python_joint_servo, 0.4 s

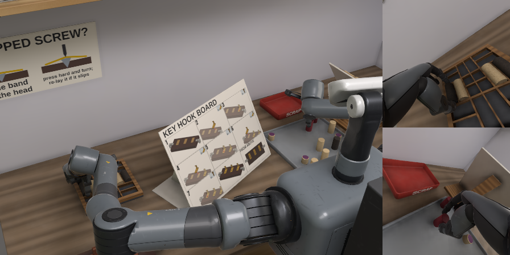R joints 50 78 -62 109 47 -89 109, 591 -394 811, 0 -1 -100, 47 -88 0, 10, tips 17 28 123, 25 67 125, 6 44 75, -13 41 66. L joints 38 87 -52 94 68 -43 39, 623 492 799, 0 -1 -100, -98 -18 1, 30, tips 17 -14 124, 26 -78 125, 6 -45 63, -14 -42 57. Torso joints 518. Base. Camera -441 627 1793, 72 -35 -60, -43 -90 1
right.servo_j([0.877, 1.356, -1.075, 1.896, 0.823, -1.545, 1.895])
right.gripper.move(0.010)
right.move_thumb(0.017, 0.028, 0.123)
right.move_index(0.025, 0.067, 0.125)
right.move_middle(0.006, 0.044, 0.075)
right.move_ring(-0.013, 0.041, 0.066)
left.servo_j([0.664, 1.519, -0.902, 1.634, 1.183, -0.744, 0.673])
left.gripper.move(0.030)
left.move_thumb(0.017, -0.014, 0.124)
left.move_index(0.026, -0.078, 0.125)
left.move_middle(0.006, -0.045, 0.063)
left.move_ring(-0.014, -0.042, 0.057)
torso.move(0.518)
base.move(0.000, 0.000, 0.000)

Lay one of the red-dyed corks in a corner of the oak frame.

right.servo_j([0.887, 1.366, -1.062, 1.906, 0.839, -1.559, 1.886])
right.gripper.move(0.000)
right.move_thumb(0.018, 0.035, 0.122)
right.move_index(0.025, 0.061, 0.123)
right.move_middle(0.006, 0.044, 0.072)
right.move_ring(-0.013, 0.041, 0.064)
left.servo_j([0.693, 1.562, -0.869, 1.664, 1.238, -0.799, 0.648])
left.gripper.move(0.039)
left.move_thumb(0.017, -0.009, 0.124)
left.move_index(0.026, -0.083, 0.125)
left.move_middle(0.006, -0.044, 0.069)
left.move_ring(-0.014, -0.041, 0.062)
